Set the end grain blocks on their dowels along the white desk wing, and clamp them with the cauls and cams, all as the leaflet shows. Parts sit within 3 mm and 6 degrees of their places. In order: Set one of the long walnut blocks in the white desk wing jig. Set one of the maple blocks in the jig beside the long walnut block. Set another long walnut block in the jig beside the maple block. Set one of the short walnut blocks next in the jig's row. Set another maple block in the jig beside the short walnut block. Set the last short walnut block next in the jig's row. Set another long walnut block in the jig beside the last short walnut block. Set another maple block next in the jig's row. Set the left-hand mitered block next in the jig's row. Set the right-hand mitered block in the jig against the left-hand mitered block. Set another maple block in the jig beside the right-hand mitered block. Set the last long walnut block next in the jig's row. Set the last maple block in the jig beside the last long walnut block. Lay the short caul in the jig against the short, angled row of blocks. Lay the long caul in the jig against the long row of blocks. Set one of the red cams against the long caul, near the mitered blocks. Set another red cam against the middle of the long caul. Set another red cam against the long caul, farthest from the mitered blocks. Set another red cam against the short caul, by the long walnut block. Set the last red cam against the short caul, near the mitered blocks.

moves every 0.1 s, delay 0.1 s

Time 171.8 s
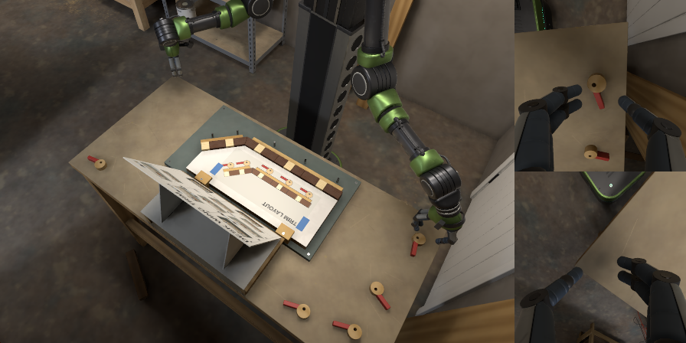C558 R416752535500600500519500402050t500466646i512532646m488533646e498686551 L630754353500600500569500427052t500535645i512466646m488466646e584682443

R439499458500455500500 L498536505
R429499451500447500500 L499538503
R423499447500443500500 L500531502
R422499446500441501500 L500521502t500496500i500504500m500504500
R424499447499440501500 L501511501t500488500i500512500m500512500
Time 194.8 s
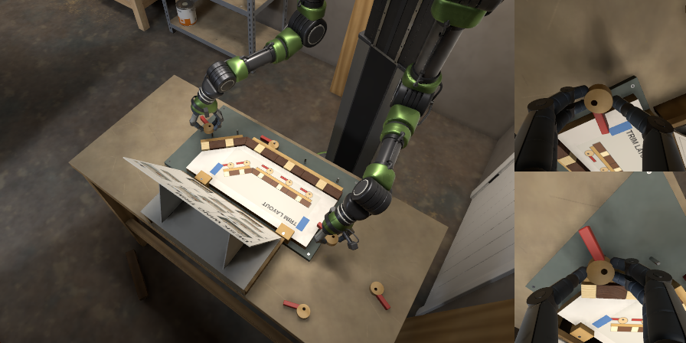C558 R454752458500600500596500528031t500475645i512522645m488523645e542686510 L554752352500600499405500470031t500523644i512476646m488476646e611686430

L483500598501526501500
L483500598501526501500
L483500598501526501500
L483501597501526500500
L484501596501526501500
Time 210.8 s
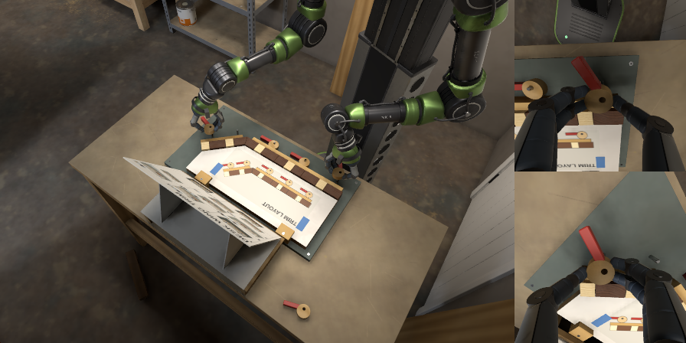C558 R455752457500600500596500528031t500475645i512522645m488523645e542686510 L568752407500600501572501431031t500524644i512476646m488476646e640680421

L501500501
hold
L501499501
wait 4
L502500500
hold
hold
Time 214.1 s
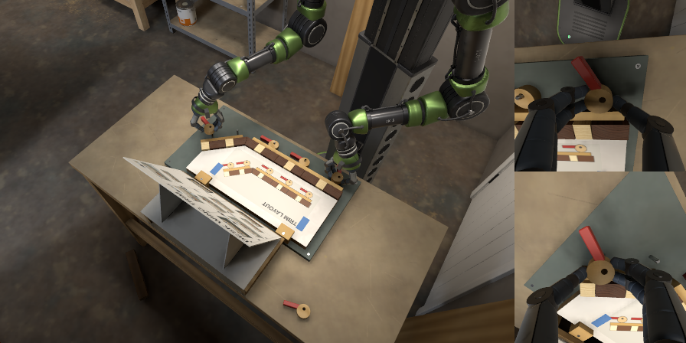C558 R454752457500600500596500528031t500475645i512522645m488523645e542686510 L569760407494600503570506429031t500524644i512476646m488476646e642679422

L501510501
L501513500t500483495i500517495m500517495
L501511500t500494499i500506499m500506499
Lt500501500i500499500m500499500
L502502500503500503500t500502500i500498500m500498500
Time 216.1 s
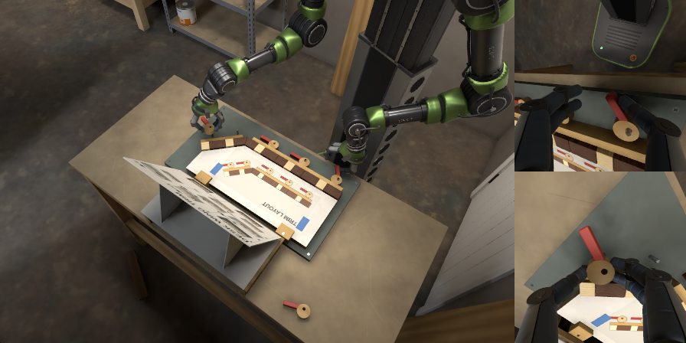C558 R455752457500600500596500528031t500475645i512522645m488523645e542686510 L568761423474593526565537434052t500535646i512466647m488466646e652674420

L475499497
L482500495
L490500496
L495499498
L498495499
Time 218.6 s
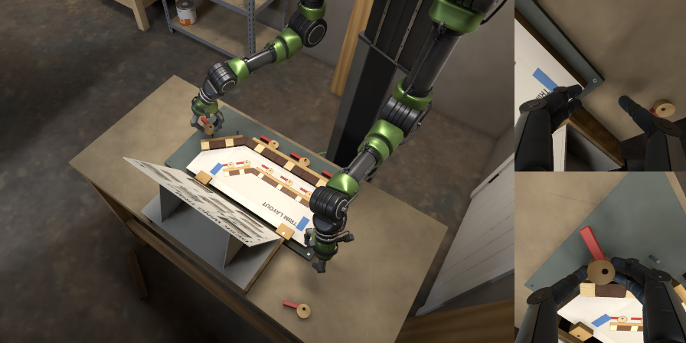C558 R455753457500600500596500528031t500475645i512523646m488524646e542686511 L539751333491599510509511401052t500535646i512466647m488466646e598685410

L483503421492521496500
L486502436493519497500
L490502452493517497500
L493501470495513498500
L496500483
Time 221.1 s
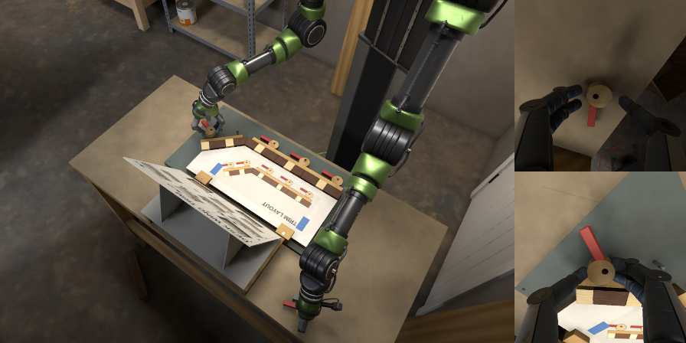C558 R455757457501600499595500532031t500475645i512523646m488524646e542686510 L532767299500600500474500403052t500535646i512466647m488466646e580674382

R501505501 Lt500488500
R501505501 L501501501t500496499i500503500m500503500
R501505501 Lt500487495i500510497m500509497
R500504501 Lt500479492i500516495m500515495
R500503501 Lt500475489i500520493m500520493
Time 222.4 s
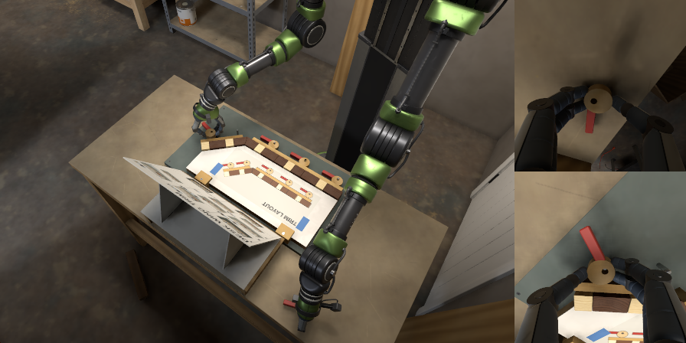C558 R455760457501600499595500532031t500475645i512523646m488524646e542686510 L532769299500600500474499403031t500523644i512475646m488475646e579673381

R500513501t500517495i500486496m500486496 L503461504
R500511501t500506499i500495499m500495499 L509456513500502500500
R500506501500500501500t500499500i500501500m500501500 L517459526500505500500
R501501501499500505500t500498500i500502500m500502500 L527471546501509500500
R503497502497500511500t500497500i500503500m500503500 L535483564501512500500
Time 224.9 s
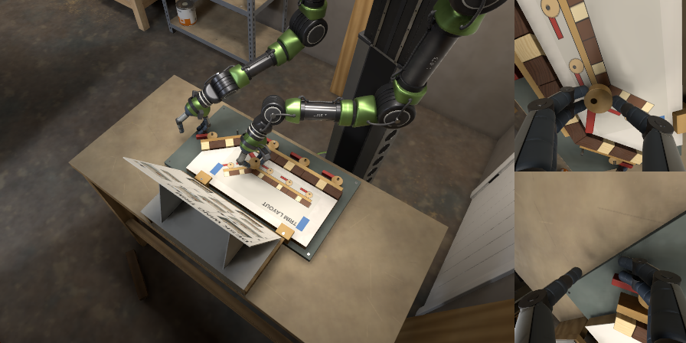C558 R436761461465593488588537529052t500465645i512533646m488534646e543686511 L493752420500600499412500453031t500523644i512475646m488475646e594686421

R501475499 L452498532501514501500
R502462500 L466499523501512501500
R503449504500502498500 L480499513
R504442510500505495500 L490499507
R506441521500512489500 L497499503501502500500
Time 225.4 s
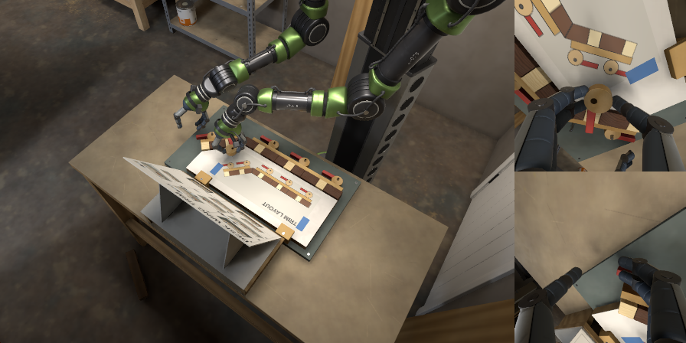C558 R436752461465593488588537529052t500465645i512534646m488534646e546686513 L474752433500600500405500469031t500523644i512475646m488475646e576681425

R508447532500518482500
R509463538501524477500
R509478538502528475500 Lt500476491i500524491
R508490531504526477500
R506495523504522482500
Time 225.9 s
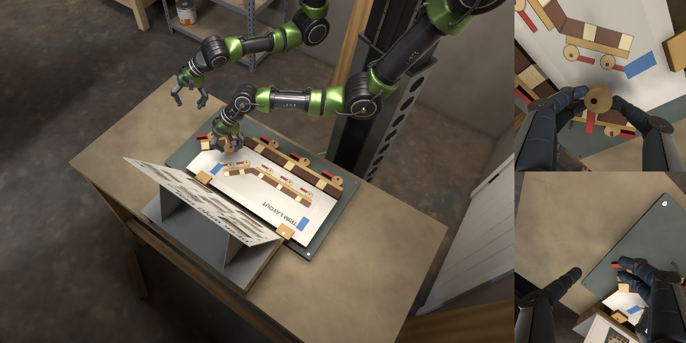C558 R439734472484598494598517508052t500465645i512534646m488534646e544686512 L473752434500600501404500471031t500523644i512475646m488475646e574681425

R504498514504515488500
hold
hold
Lt500477491i500522491m500522492
R501499500
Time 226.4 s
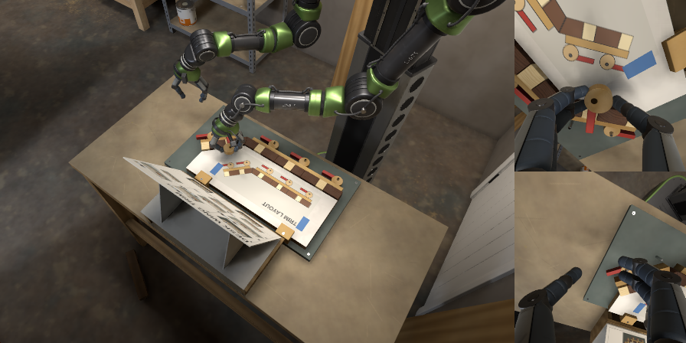C558 R440733478499600499599501488052t500465645i512534646m488534646e538686509 L473752434500600501404500471031t500523644i512476646m488476646e574681425

hold
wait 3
R502499499 L502499499
hold
hold
R502499499
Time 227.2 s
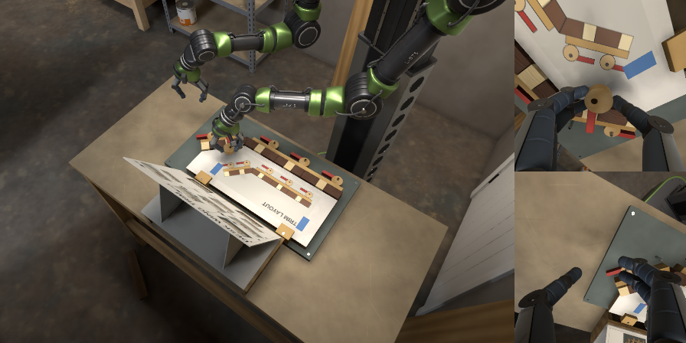C558 R440733478500600500599500488052t500465645i512534646m488534646e538686509 L473752434500600501404500471031t500524644i512476646m488476646e574681425

hold
hold
B497497500
B489488499
B477476499
L502498504 B468466499
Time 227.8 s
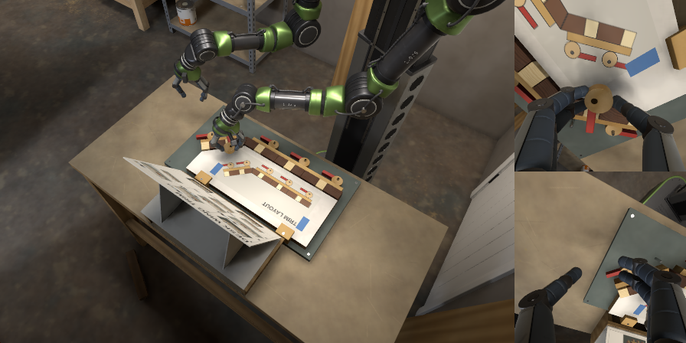C558 R441733481500600501599500488052t500465645i512534646m488534646e538686512 L474753436500600501404500471031t500524644i512476646m488476646e575681428

B463462499
L501498506 B465464498
L500500500499500500500 B472472499
B484484499
hold
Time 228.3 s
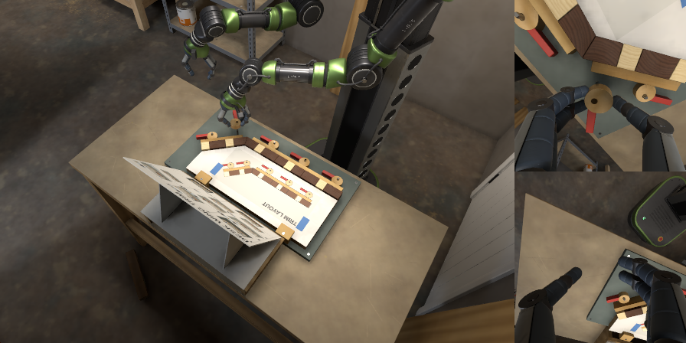C558 R446733509500600499599500487052t500465645i512534646m488534646e543686535 L478752464500600499404499471031t500524644i512476646m488476646e579681451

L500502491t500476491i500523491m500523491
hold
hold
hold
R502498507499500500500
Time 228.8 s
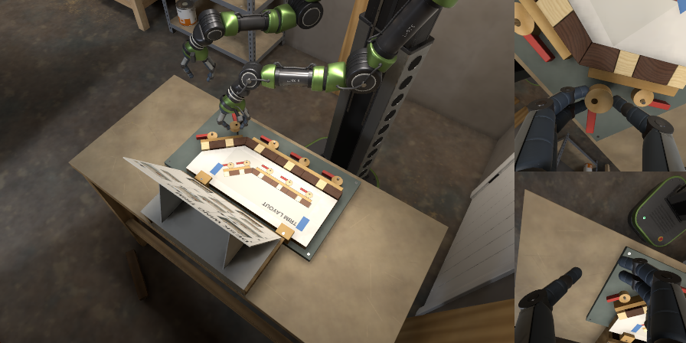C558 R445733505500600500599500487052t500465645i512534646m488534646e543686537 L478753460500600501404500471031t500524644i512476646m488476646e579681453

hold
hold
hold
hold
hold
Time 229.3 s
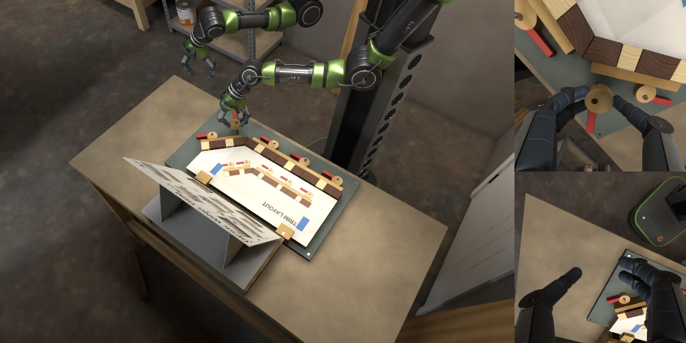C558 R445733507500600500599500487052t500465645i512534646m488534646e543686537 L478752462500600500404500472031t500524644i512476646m488476646e579681453

hold
hold
hold
hold
hold
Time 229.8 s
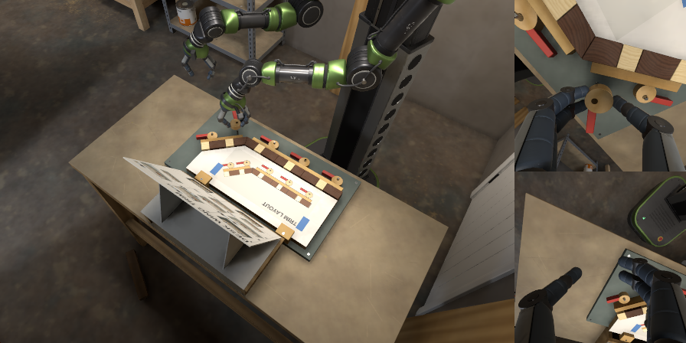C558 R446733507500600500599500487052t500465645i512534646m488534646e543686537 L478752462500600500404500472031t500524644i512476646m488476646e579681453

hold
hold
L501501499501500499500
L501503499501500497500
L501504498501500496500
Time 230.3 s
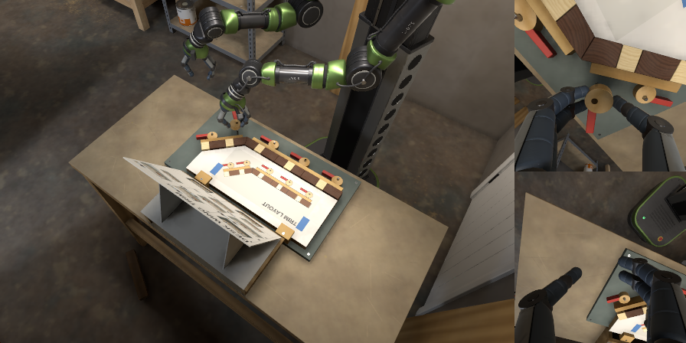C558 R446733507500600500599500487052t500465645i512534646m488534646e543686537 L478753462500600500404500472031t500524644i512476646m488476646e579681453

L500505498501500496500
L501507498501500497500
L501509499
L501509499
L502508500
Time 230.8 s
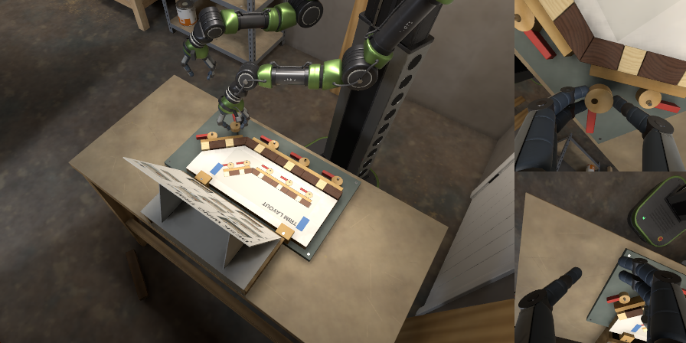C558 R445733507500600500599500487052t500465645i512534646m488534646e543686537 L478755461505600502404505472031t500524644i512476646m488476646e576680453

L501506500
L502505500
L501505500
L501505499
L501505499
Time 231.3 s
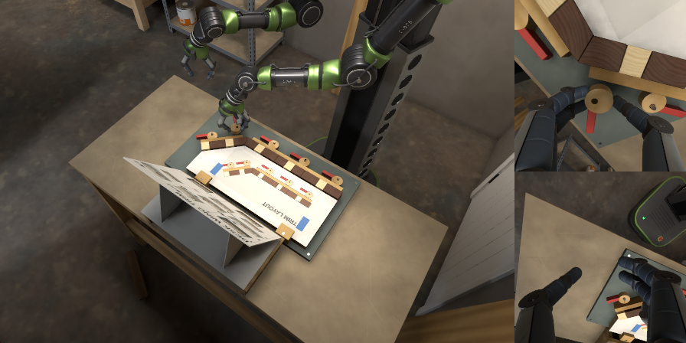C558 R446733507500600500599500487052t500465645i512534646m488534646e543686537 L478758461505600502404505472031t500524644i512476646m488476646e575679453

L501505500
hold
L501503499
L501501499
hold
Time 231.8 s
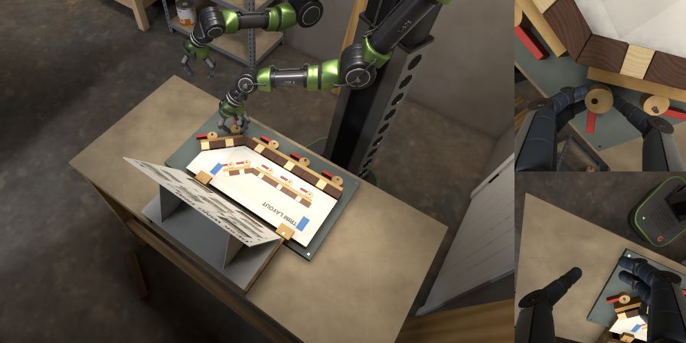C558 R446733507500600500599500487052t500465645i512534646m488534646e543686537 L478760461505600502404505472031t500524644i512476646m488476646e574679453

hold
L502502499
L502505499
L502510499
L501513500t500482494i500517494m500517494
L501511499t500494499i500506499m500506499
L501507500500500501500t500501500i500499500m500499500
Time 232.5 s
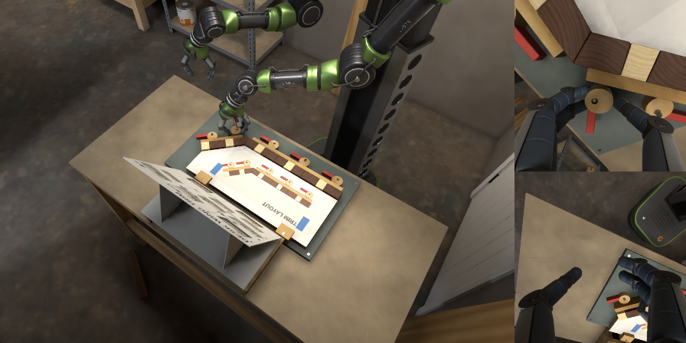C558 R445733507500600500599500487052t500465645i512534646m488534646e543686537 L478762461505600502404505472031t500524644i512476646m488476646e574679453

L502502500498500506500t500502500i500498500m500498500
L503498501496500512500t500503500i500497500m500497500
L506494504493500522500t500504500i500497500m500497500
L508490509491500530500t500508500i500493500m500493500
L511490517491500531500
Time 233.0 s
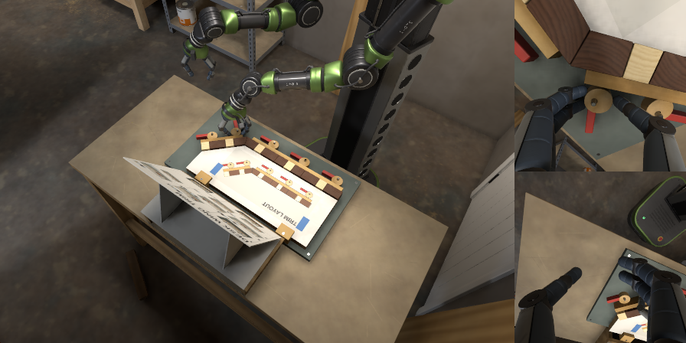C558 R445733507500600500599500487052t500465645i512534646m488534646e543686537 L478764461495600498404495471038t500528645i512473646m488472646e578680453

L511491524493501526500
L504494529495501518500t500502501
L495496531t500501501m500499501
L484498527
L476499520
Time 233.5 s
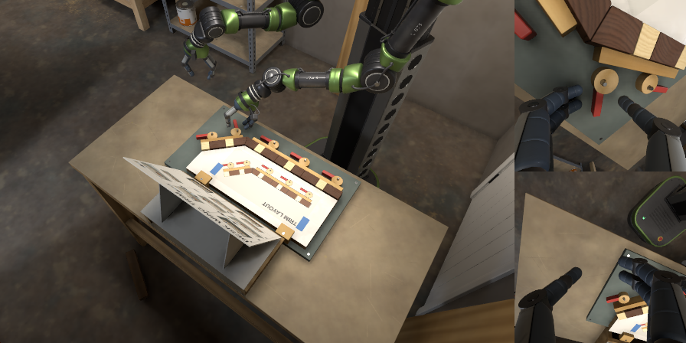C558 R446733507500600500599500487052t500465645i512534646m488534646e543686537 L480761469465593489411464473051t500535645i512467646m488466646e591684454

L471500511
L468499502
L469499493
L470498486
L475499479
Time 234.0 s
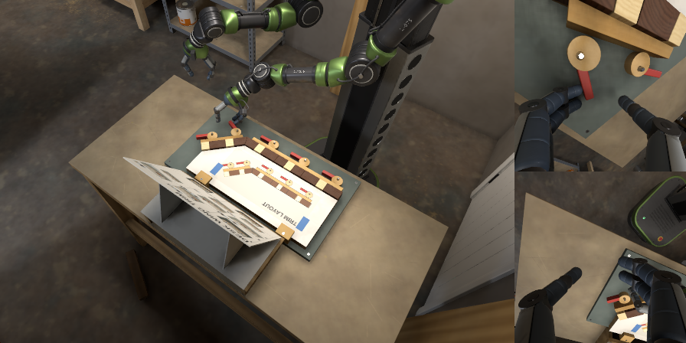C558 R445733507500600500599500487052t500465645i512534646m488534646e543686537 L469761474464593489411462474052t500535646i512467646m488466647e579680459

L480499476
L487499477
L493499482
L497498488
hold
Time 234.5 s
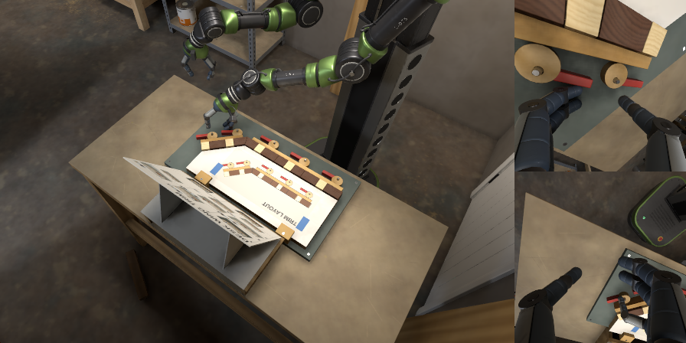C558 R445733507500600500599500487052t500465645i512534646m488534646e543686537 L461761466464593489411462474052t500535646i512467646m488466647e572677458

L501494497
L501488499
L501475500
L502462500t500504500i500496501m500496500
L506446501501500499500t500509500i500491501m500491500
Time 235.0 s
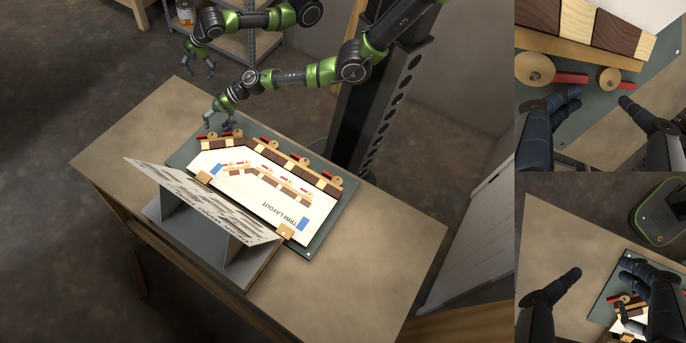C558 R445733507500600500599500487052t500465645i512534646m488534646e543686537 L460758464464593489411462474052t500535646i512467646m488466647e573678457

L514438503501500497500
L525439507503501492500i500494500
L536449510504501487500
L538466510505501485500
L534482509504501484500
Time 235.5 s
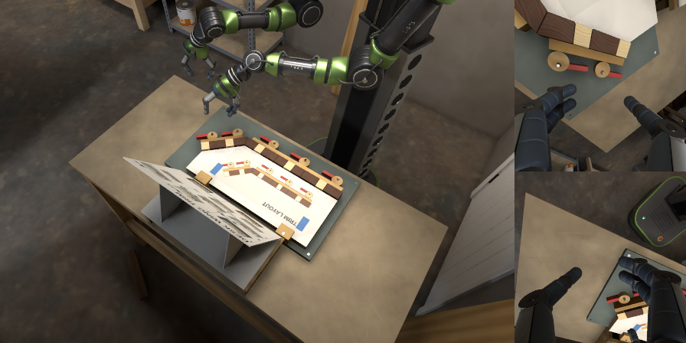C558 R446733507500600500599500487052t500465645i512534646m488534646e543686537 L466737466469595491409468473069t500543646i512458647m488457647e583682455

L524492507504500487500
L516498504502500491500
hold
hold
hold
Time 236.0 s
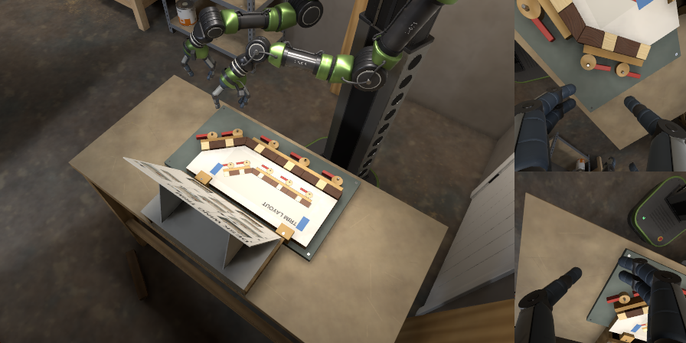C558 R445733507500600500599500487052t500465645i512534646m488534646e543686537 L475733468484599495405483472069t500544646i512457647m488457647e585682455

L502499500
L502499500
hold
hold
hold
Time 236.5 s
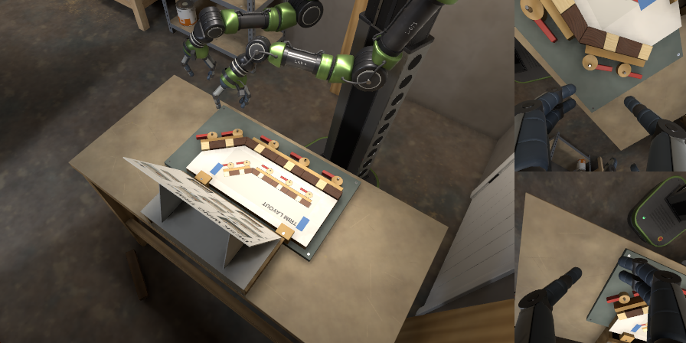C558 R446733507500600500599500487052t500465645i512534646m488534646e543686537 L476733468485599495405484472069t500544646i512457647m488457647e585682455

hold
hold
hold
hold
hold
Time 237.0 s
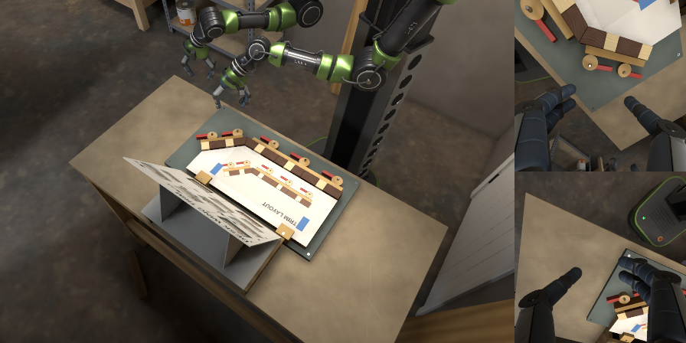C558 R446733507500600500599500487052t500465645i512534646m488534646e543686537 L476733468485599495405484472069t500544646i512457647m488457647e585682455

done
